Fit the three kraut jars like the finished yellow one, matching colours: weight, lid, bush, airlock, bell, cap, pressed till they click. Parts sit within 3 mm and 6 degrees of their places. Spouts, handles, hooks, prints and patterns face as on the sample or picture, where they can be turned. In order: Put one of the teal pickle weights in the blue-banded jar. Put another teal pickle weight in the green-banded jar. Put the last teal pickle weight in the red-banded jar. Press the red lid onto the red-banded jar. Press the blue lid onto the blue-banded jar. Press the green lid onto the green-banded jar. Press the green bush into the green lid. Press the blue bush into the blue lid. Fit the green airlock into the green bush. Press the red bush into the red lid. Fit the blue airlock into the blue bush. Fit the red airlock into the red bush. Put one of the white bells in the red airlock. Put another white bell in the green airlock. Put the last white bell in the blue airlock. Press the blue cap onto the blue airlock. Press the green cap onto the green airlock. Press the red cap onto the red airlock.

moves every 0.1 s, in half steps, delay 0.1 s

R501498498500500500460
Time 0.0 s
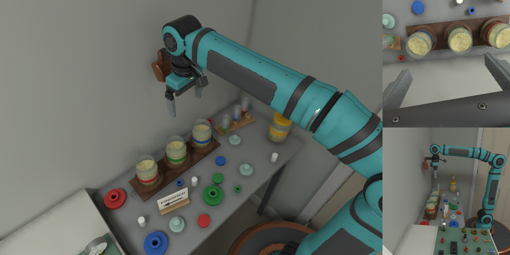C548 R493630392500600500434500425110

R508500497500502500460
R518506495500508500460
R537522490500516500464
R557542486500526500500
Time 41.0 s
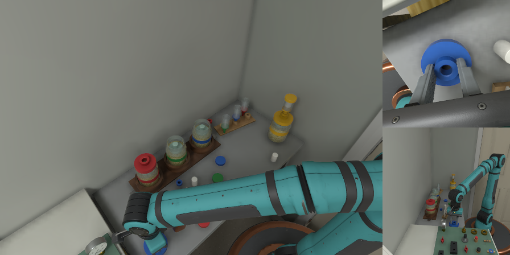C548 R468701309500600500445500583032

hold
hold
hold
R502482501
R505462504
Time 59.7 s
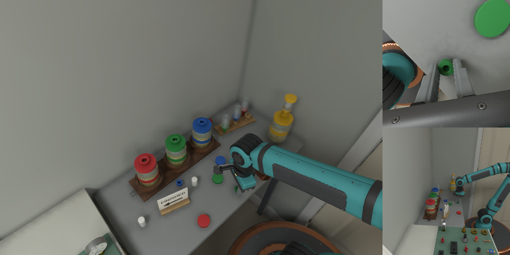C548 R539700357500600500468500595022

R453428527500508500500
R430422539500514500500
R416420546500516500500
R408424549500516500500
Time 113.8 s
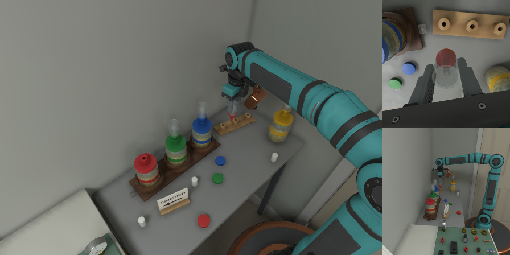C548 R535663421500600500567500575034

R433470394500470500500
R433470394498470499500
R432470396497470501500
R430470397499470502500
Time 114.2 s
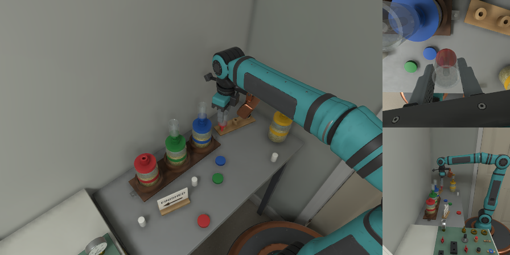C548 R524658403501600500552499586034

R426470400499470502500
R420470404499470502500
R414470412497472501500
R407470418497472501500
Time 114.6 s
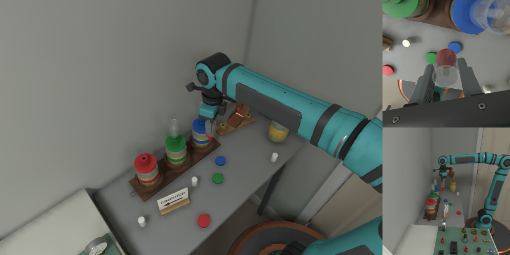C548 R510653386501600500536500593034

R399468427499474502500
R391468435499474502500
R386470446500478500500
R380470454500478500500
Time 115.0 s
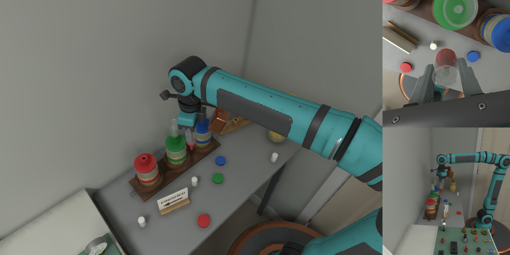C548 R492648374501600500521500598034

R376470463499480502500
R373472470499480502500
R376476474499482502500
R383480477499484502500
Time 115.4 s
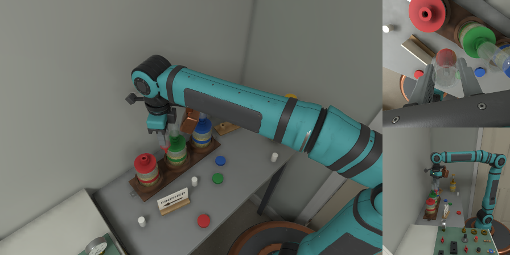C548 R470643369501600500509499600034

R410488480499488502500
R438496486499492502500
R470500493
R488500497
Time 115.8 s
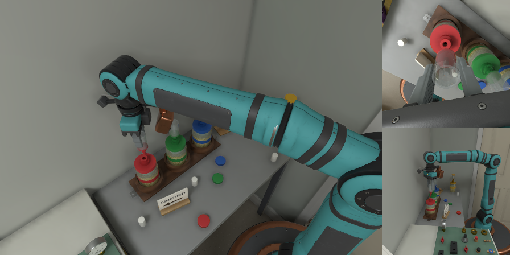C548 R457642366500600500503500600034

hold
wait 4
R504496502
hold
hold
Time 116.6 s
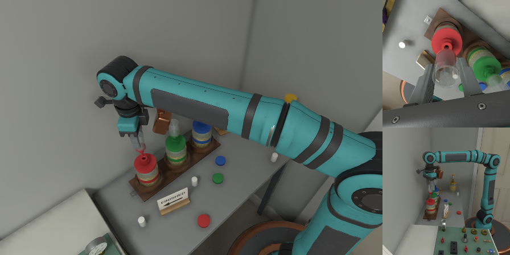C548 R456642366500600500503500600034

hold
R503510499
R503524499
R503532499
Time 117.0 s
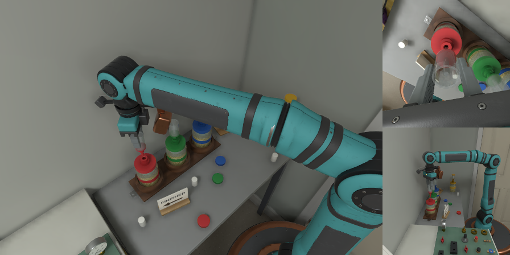C548 R456644366500600500503500600034

R503532499
R503528499
R502528501
R503528499
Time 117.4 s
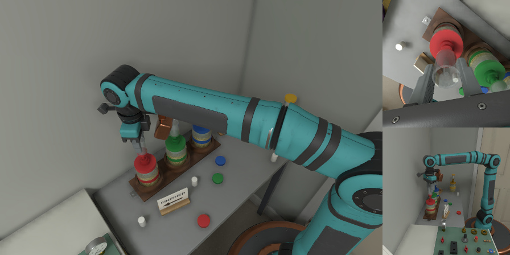C548 R456650366500600500503500600034

R503526499
R503524499
R502526501
R502528501
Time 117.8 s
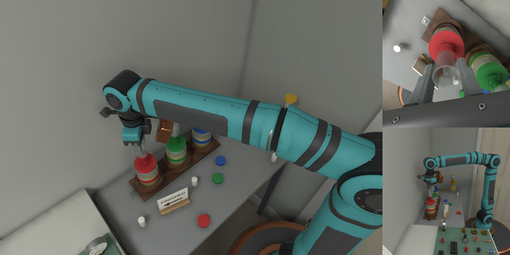C548 R457652366499600500503500600034

hold
hold
R500510500
R501496498
R503492499
